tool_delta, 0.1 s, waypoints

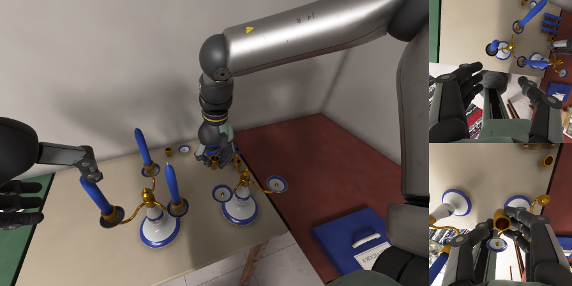R 1 403 382, -1 100 -1, 91 2 41, 24, tips 0 -19 144, 23 15 145, 0 22 147, -23 11 144. L -214 218 154, 1 94 34, 89 -17 42, 64, tips 0 42 145, 23 -40 147, 0 -40 147, -23 -40 147. Base. Camera 619, 0 66 75, 100 0 0

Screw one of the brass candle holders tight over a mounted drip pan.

R433502460500500441486t500510496i500497499m500485496r500501500 L500499500500499501501t500500500i500500500m500500500r500501500 B500500500
